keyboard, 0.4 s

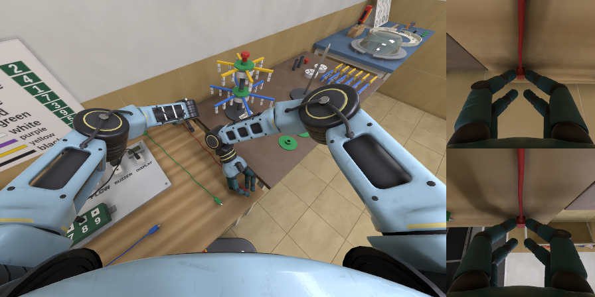R 85 532 196, 47 69 -56, 77 0 64, 12, tips 19 -13 131, 19 15 131, -19 13 131, -19 -12 131. L -233 532 581, -46 68 57, -77 1 -63, 11, tips 18 13 132, 19 -14 132, -19 -12 131, -19 13 131. Base. Camera 561, 0 81 58, 100 0 0

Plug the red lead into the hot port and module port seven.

R> x12 thumb 0 17 -10 index 0 -25 -16 middle 0 -25 -14 ring 0 25 -15 L> thumb 0 5 0 index 0 -4 -1 middle 0 5 0 ring 0 -5 0
